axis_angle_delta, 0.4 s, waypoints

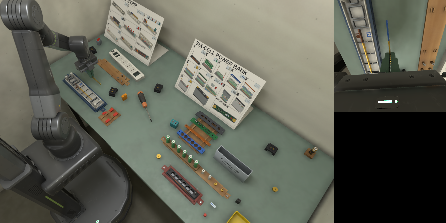R 399 249 901, 0 0 -100, 100 0 0, 2. Base. Camera 31 -696 1944, 39 38 -84, 70 -72 1

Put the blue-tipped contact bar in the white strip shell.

position: -7.0 -1.4 -2.1; rotation: 0.18 0.97 0.15 0.3; gripper: 0.0
base: 0.0 0.0 0.0
